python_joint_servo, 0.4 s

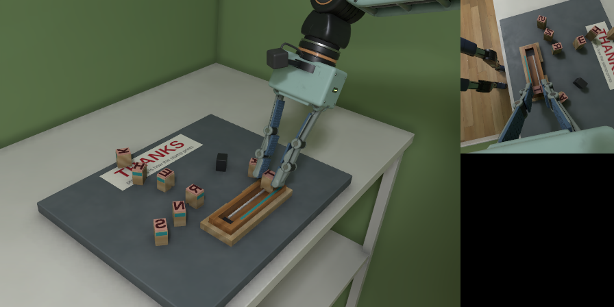R joints 49 75 62 67 -38 75 -107, 590 -104 76, -11 41 -91, 94 33 4, 23. Torso joints 397. Camera 122 300 493, 70 -48 -54, -54 -84 6
arm.servo_j([0.858, 1.311, 1.079, 1.174, -0.667, 1.308, -1.874])
arm.gripper.move(0.023)
torso.move(0.397)

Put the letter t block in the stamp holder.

arm.servo_j([0.812, 1.331, 1.059, 1.099, -0.666, 1.360, -1.873])
arm.gripper.move(0.000)
